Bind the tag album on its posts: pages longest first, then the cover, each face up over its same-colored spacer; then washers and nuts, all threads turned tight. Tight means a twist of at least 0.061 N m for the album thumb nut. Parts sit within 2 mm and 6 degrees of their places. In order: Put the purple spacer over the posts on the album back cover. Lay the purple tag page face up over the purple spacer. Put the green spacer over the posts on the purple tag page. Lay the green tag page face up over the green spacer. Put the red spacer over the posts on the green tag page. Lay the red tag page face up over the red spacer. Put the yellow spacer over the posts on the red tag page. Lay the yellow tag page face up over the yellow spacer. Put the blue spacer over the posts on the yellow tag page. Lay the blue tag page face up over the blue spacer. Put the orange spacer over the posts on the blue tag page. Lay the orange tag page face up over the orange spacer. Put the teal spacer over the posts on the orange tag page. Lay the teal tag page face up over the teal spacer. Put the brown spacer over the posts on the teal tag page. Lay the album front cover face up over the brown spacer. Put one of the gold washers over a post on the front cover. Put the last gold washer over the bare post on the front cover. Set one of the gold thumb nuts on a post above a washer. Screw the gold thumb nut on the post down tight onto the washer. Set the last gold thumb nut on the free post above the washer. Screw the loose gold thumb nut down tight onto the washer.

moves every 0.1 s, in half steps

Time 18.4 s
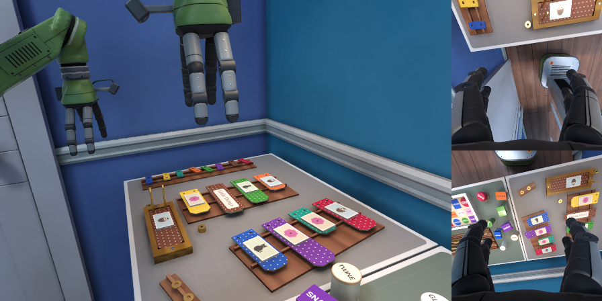C519 R495518346500600500478500597126t518426647i518574647m482574647r482426647e440472294 L414546412500600500523500403126t518574647i518426647m482426647r482574647e374511352

R497498497 L499498499t500499500i500501500m500501500r500499500
R497500492500496500500t500506500i500494500m500494500r500506500 L501498496500504500500t500494500i500506500m500506500r500494500
R495504482500492500500t500512500i500489500m500489500r500511500 L505498491501512501500t500488500i500512500m500512500r500488500
R493510464500482500500t500511500i500489500m500489500r500511500 L515498484501524501500t500489500i500512500m500512500r500488500
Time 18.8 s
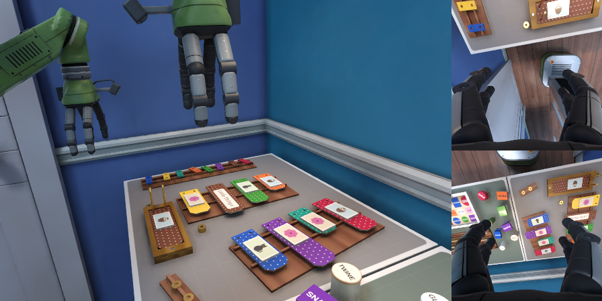C519 R494518344500600500474500596114t518435647i518565647m482565647r482435647e439472293 L415546411499600500517500401114t518565647i518435647m482435647r482565647e374511352

R492516444500472500500t500509499i500490499m500490499r500510499 L523498478502534504500t500491500i500511500m500511500r500489500
R489524420500460500500t500506500i500489500m500489500r500511500e479538449 L531498472502548504500t500494500i500511500m500511500r500489500e504484496
R487532402500450500500t500505500i500489500m500489500r500511500 L538498464503560506500t500495500i500511500m500511500r500489500
R483536388500442500500t500505500i500488500m500488500r500512500 L545496460503568506500t500495500i500511500m500511500r500489500
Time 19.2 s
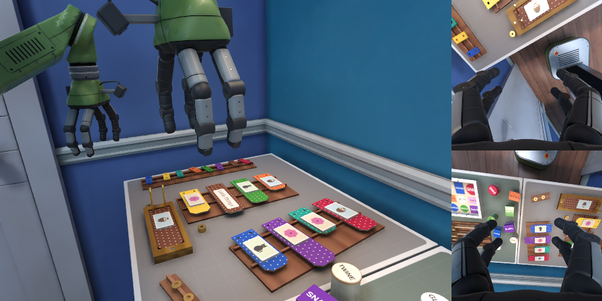C519 R492524327500600501446500584093t518443647i518552647m482552647r482448647e434479282 L422546405496600503481502402092t518556647i518448647m482448647r482552647e375509350

R482538383500438500500t500507500i500489500m500489500r500511500 L546498458502572507500t500493500i500511500m500511500r500489500
R483538382499438501500t500508500i500496500m500496500r500504500e460540431 L546498461502572507500t500492500i500504500m500504500r500496500
R483540382497436500500t500508500i500495500m500495500r500505500e462550438 L546500461503572506500t500491500i500505500m500505500r500495500
R483540382497436500500t500508500i500496500m500496500 L546498461503572506500t500491500i500504500m500504500r500496500
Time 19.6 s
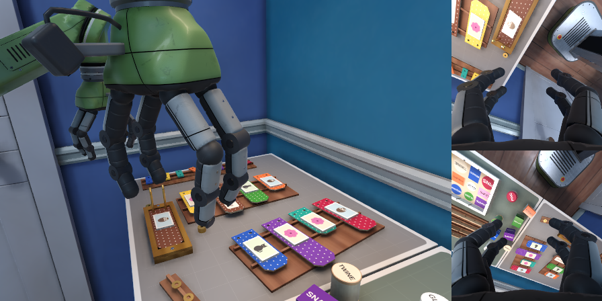C519 R489533300501600501412500547073t518454647i518543647m482543647r482457647e422490264 L434546397493599508429501429072t518545647i518457647m482457647r482543647e377507349

R483538382497436500500t500498500r500504500 L546496461504572504500t500502500
R483538382499438501500t500500499i500493500m500493500r500507500 L546496461506572503500t500501499i500507499m500507499r500493499
R483540382499438501500t500502500i500499500m500499500r500501500 L545500460507572501500t500499500i500501500m500501500r500499500
R484538390497442500500t500505500 L545500460507572501500t500495500
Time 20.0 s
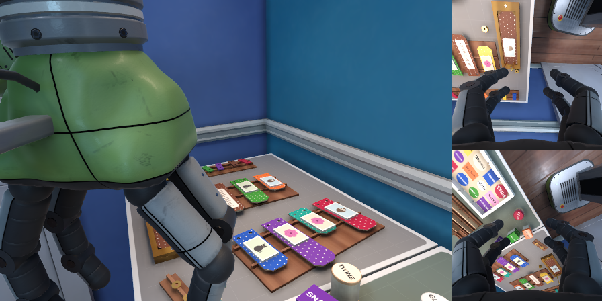C519 R486540280500600501401500510069t518455646i518540647m482540647r482460647e416496256 L442546390496599515405501467068t518545647i518461647m482461647r482539647e378507348

R484534402497448500500t500502501i500499500m500499500r500501500 L545498460506572500500t500499500
R488528418497456500500t500503500i500502500m500502500r500499500e484510485 L546498461506572500500t500497500i500505500m500505500r500495500e505514494
R490522437500464500500t500502500i500501500m500501500 L545500463507572498500i500499500m500499500r500501500e505514494
R492514455499474499500 L545500463508572500500
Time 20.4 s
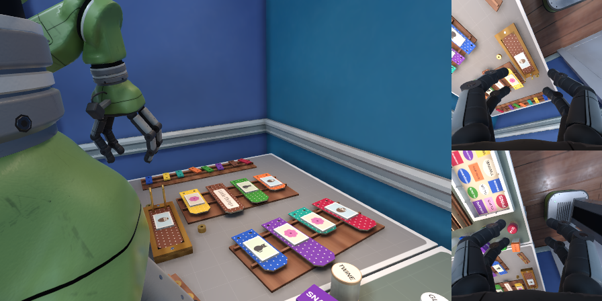C519 R483546263500600501402500479067t518458647i518541647m482541647r482459647e409500250 L454546381506598520403501525065t518541647i518460647m482460647r482540647e380509347

R493508469499484499500 L545500463508572500500
R496504483 L542498463506572497500
R497502494500498500500 L544498464504572496500
L544498464504572493500
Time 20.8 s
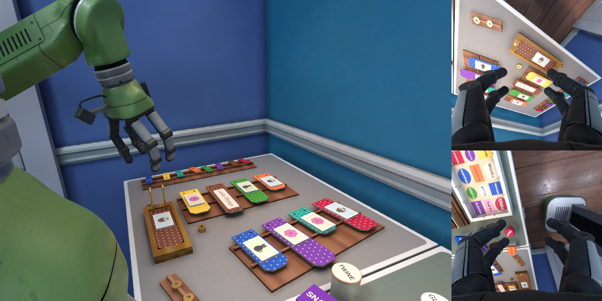C519 R483546261500600501403500476067t518458647i518541647m482541647r482459647e408500250 L462546374516597519424500565066t518541647i518459647m482459647r482541647e380509346

L544498464502572491500
Re514536502 L544498464502572491500
L544498464504572493500
L541500467504568493500e511494502
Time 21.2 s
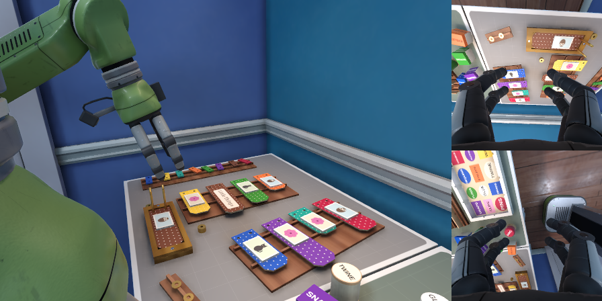C519 R483546261500600500403500476067t518458647i518541647m482541647r482459647e408500250 L472546367528595509467501594066t518541647i518459647m482459647r482541647e382510346

L538498470501562493500
Re514536502 L531498474501552493500
Re514540502 L523500481501540496500
Re514538502 L516498485501528496500
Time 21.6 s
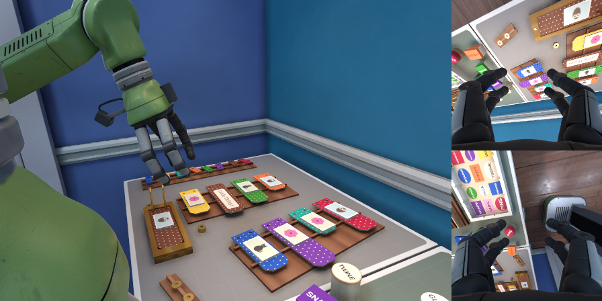C519 R483546261500600500403500476067t518458647i518541647m482541647r482459647e408500250 L479546362533594500500500600066t518541647i518459647m482459647r482541647e385509347

Re514538502 L511498488500522497500
Re514538502 L505498494500514497500
L501498499
hold
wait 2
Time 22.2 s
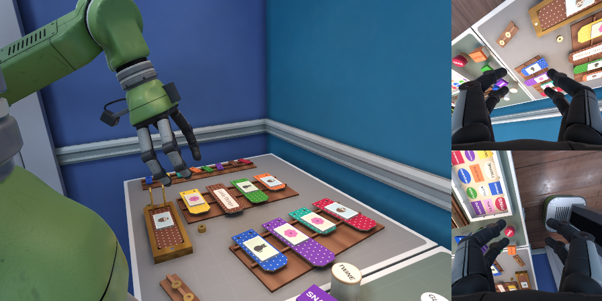C519 R483546261500600500403500476067t518458647i518541647m482541647r482459647e408500250 L480546360534594497509500600066t518541647i518459647m482459647r482541647e386509347

hold
L496498499
R496498499
hold
Re514538502
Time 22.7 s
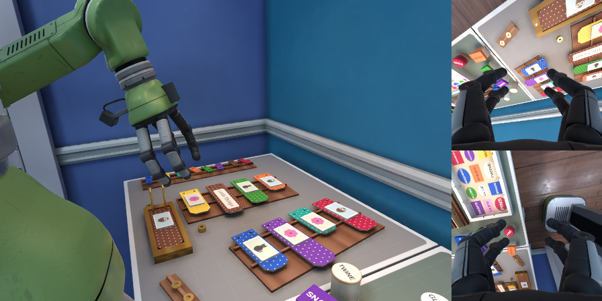C519 R483546261500600500403500476067t518458647i518541647m482541647r482459647e408499250 L480546360534594497509500600066t518541647i518459647m482459647r482541647e386509347

hold
hold
B502502502
B508508506
B516516511
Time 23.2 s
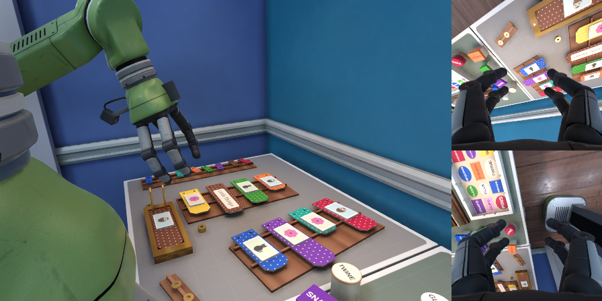C519 R484546263500600501403501475067t518458647i518541647m482541647r482459647e409499251 L480545363535594498507500600066t518541647i518459647m482459647r482541647e387509348

B524524517
B531532522
B537538527
B542544530
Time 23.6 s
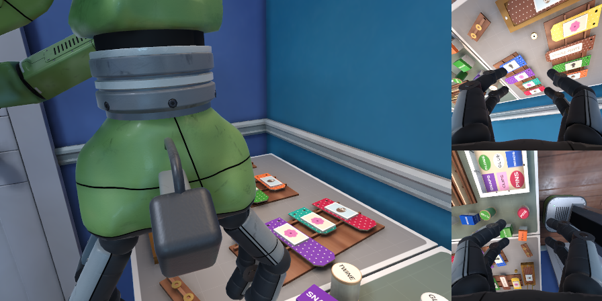C519 R496546289500600501405500469067t518458647i518541647m482541647r482459647e420499269 L485546388535594500501500600066t518541647i518459647m482459647r482541647e392509365

B545547534
L497498500 B547550535
B548551536
B548551535
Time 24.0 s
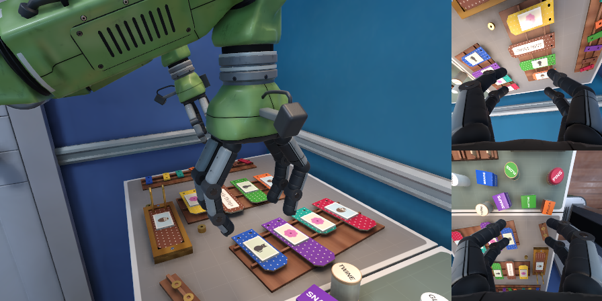C519 R509546327500600500409500459067t518458647i518541647m482541647r482459647e436499299 L489546425534594503491500600066t518541647i518459647m482459647r482541647e398509392

B546549535
B543546532
B539541529
B534534525
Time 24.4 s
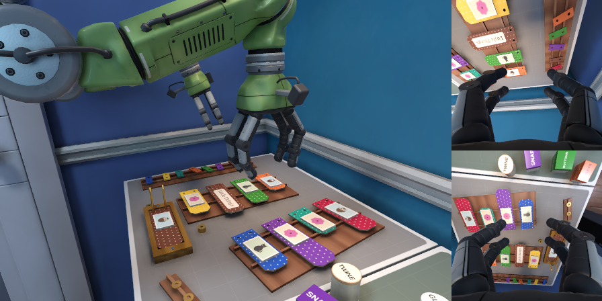C519 R518546364500600500413500451067t518458647i518541647m482541647r482459647e447499329 L489546459534594506482501598066t518541647i518459647m482459647r482541647e401509417

B528528520
R499498491 B520520514
B512512509
hold
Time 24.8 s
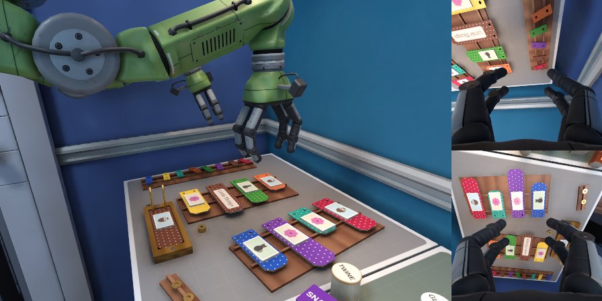C519 R521546379500600500415500448067t518458647i518541647m482541647r482459647e452499344 L488546472534594507478501598066t518541647i518459647m482459647r482541647e402509430

hold
hold
hold
hold
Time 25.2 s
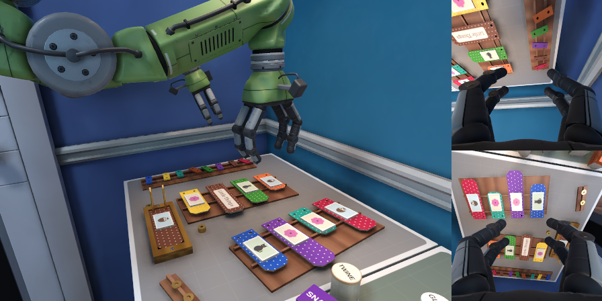C519 R520546376500600501415500448067t518458647i518541647m482541647r482459647e452499344 L487545470534594508478500598066t518541647i518459647m482459647r482541647e402509430

hold
hold
hold
hold
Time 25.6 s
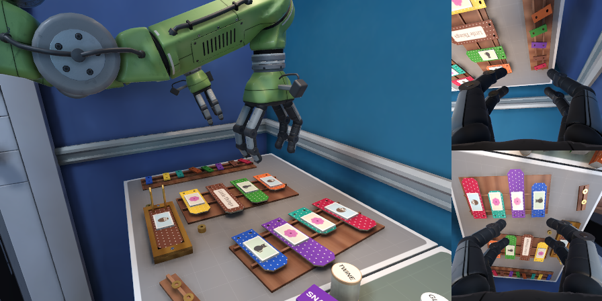C519 R521546378500600500415500448067t518458647i518541647m482541647r482459647e453499344 L488546472534594507478500598066t518541647i518459647m482459647r482541647e402509430

hold
hold
R500506500e503506501 L500506500e503506501
R498520501e503522501 L498522501e501522502
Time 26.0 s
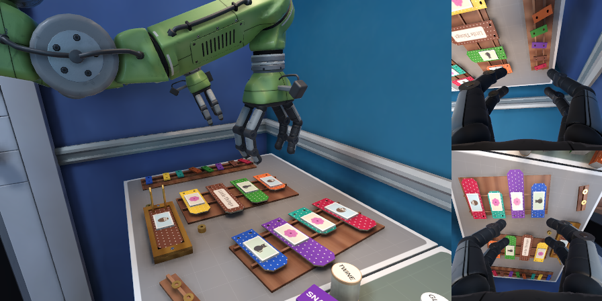C519 R521547377500600501415500448067t518458647i518541647m482541647r482459647e453500344 L488547471534594507478500598066t518541647i518459647m482459647r482541647e402509430

R498538501e500538500 L498538501e500538500
R497548499e500548500 L497548499e500546500
R499550498e500548500 L499548498e500548500
R498542497e500546500 L498542497e501546502
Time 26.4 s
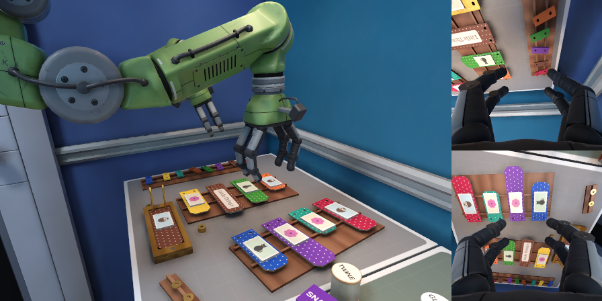C519 R521557377500600500415500448067t518458647i518541647m482541647r482459647e453509344 L488557471534594507478500598066t518541647i518459647m482459647r482541647e402518430

R499528498e501534502 L499528498e503534501
hold
R497500499
L497498499
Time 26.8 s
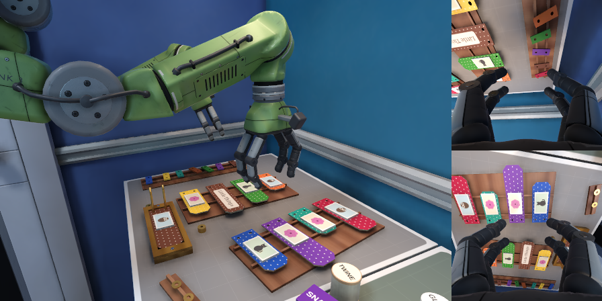C519 R521559377500600500415500448067t518458647i518541647m482541647r482459647e453513344 L488559471534594507478500598066t518541647i518459647m482459647r482541647e402522430

hold
hold
E496502
E476511
E445524
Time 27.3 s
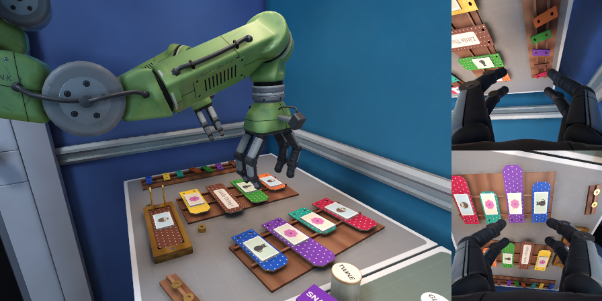C519 R521559377500600500415500448067t518458647i518541647m482541647r482459647e453513344 L488559471534594507478500598066t518541647i518459647m482459647r482541647e402522430

E412538
E393547
E395546
E418536
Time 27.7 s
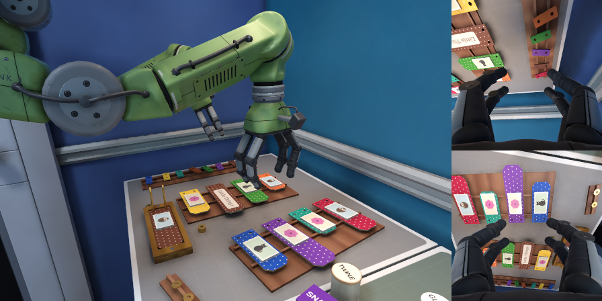C519 R520559377500600500415500448067t518458647i518541647m482541647r482459647e453513344 L488559471534594507478500598066t518541647i518459647m482459647r482541647e402522430

hold
hold
hold
hold
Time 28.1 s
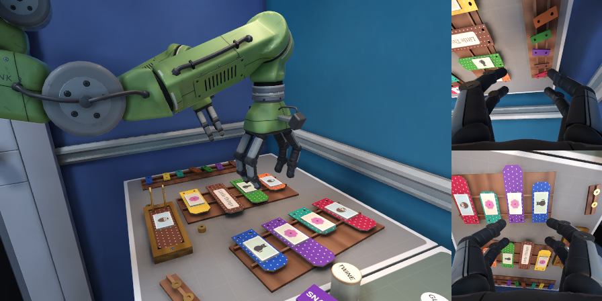C519 R521559377500600500415500448067t518458647i518541647m482541647r482459647e453513344 L488559471534594507478500598066t518541647i518459647m482459647r482541647e402522430

hold
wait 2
R503510499t500501500i500499500m500499500r500501500 L500508504t500498500i500503500m500503500r500497500
R509524500 L504522511t500496499i500506499m500506499r500494499
R518546500e515536505 L509544522t500498500i500503500m500503500r500497500e504504504
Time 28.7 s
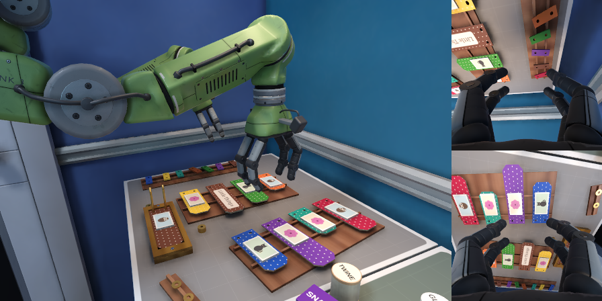C519 R521562377500600500415500448066t518459647i518541647m482541647r482459647e453514344 L488561472534594507478500598062t518539647i518461647m482461647r482539647e403523431

R527566500 L515564532500498500500t500501500i500499500m500499500r500501500
R534584499 L518578540t500501500
R537588498 L519582543t500501500
R530580497 L517576538500498500500
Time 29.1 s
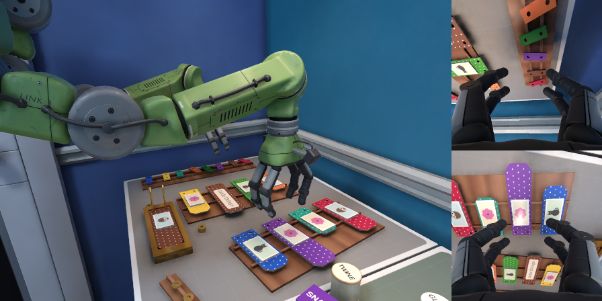C519 R528578377499600500415499448065t518459647i518540647m482540647r482460647e458523346 L492576480533594507477501597063t518540646i518461647m482461647r482539647e406526434

R521564497 L512562529
R512542499 L505540516
R503526499 L499526506
R498512499 L497510501
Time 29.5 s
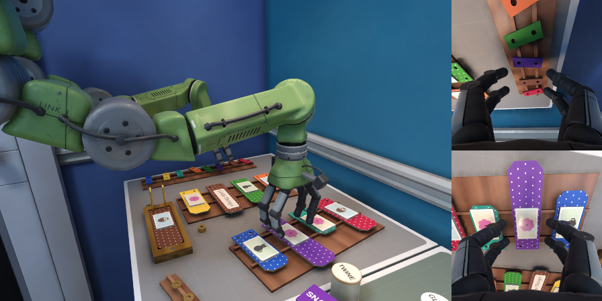C519 R532588377500600500415500448065t518459647i518540647m482540647r482460647e461526347 L494586484533594507477501597063t518540647i518461647m482461647r482539647e409528436

hold
hold
hold
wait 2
L500498500
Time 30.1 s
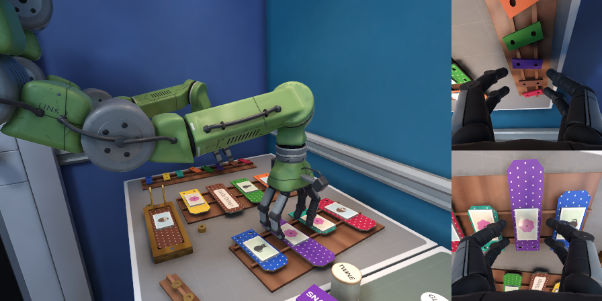C519 R532589377500600500415500448065t518459647i518540647m482540647r482460647e460527347 L494587484533594507477501597063t518540647i518461647m482461647r482539647e409528436

hold
hold
hold
R498506499t500502500i500497500m500497500r500503500 L498506499
R498514499498500499500t500504499i500494499m500494499r500506499 L498514499503500499500
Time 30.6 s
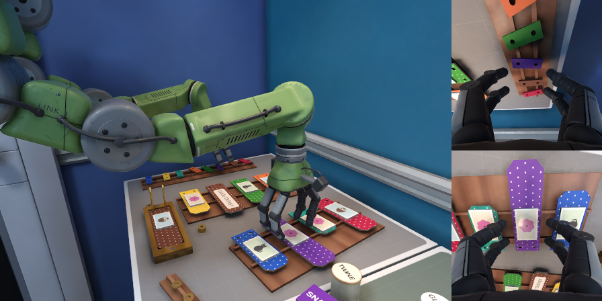C519 R531589377500600500415500448064t518460647i518540647m482540647r482460647e460527347 L494587484533594507477500597063t518540647i518461647m482461647r482539647e409529437

R498520499t500502500i500498500m500498500r500502500 L496520498
R498520499i500501500m500501500r500499500 L496522498
R498518499 L498520499
R498512499 L498514499
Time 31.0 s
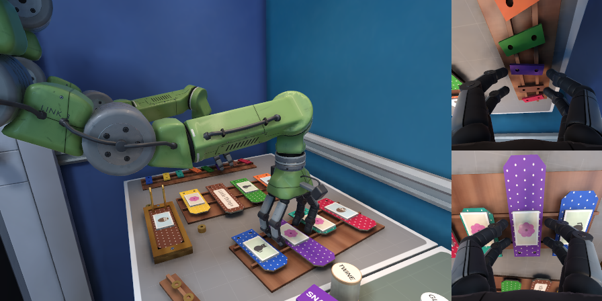C519 R531593377500600500415500448061t518462647i518538647m482538647r482462647e460528347 L494592484533594508477500597063t518540647i518461647m482461647r482539647e409530436

R498508499 L498508499
hold
hold
hold
Rt500505500i500495500m500495500r500505500 Lt500495500i500505500m500505500r500495500
